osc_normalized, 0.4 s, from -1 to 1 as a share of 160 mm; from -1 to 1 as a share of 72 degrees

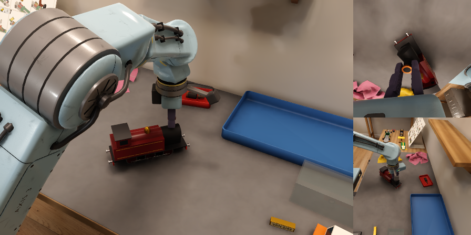R 560 -98 102, 0 0 -100, -88 -47 0, 19. Base. Camera 56 -373 563, 70 36 -62, 47 -88 2

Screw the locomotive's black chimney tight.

[-0.005, 0.041, 0.000, 0.001, 0.000, -0.525, 1.00, 0.000, 0.000, 0.000]
